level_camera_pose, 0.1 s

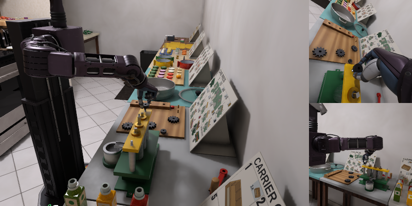R -28 378 778, 0 100 0, 62 0 78, 14, tips 13 21 104, 14 57 105, 5 38 53, -9 35 47, -18 35 43. Base. Camera 1408, 1 43 90, 100 -2 0
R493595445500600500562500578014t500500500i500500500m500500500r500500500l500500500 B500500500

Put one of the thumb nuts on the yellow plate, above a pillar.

R493595445500600500562500579000t501513496i502486496
